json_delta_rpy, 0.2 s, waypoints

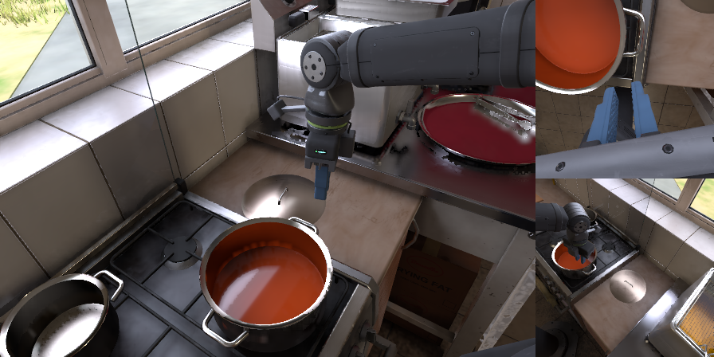R 262 -345 237, 5 8 -100, -45 -89 -10, 18. Camera 419 106 659, -11 -76 -64, -98 19 -6

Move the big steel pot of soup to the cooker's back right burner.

{"arm": {"position": {"x": 13.1, "y": -38.1, "z": -60.0}, "rotation": {"roll": 2.7, "pitch": -1.1, "yaw": -14.7}}}
